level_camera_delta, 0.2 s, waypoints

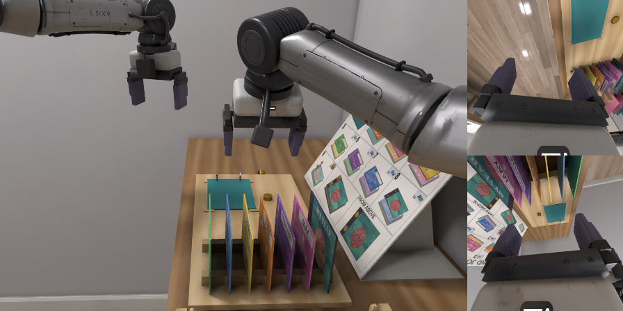R 50 210 572, -2 94 34, -100 0 -6, 94. L -154 206 812, 4 100 2, 93 -3 -36, 94. Base. Camera 452, 1 38 93, 100 -3 0

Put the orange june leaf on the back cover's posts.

R500525500 L500525500 B500500500
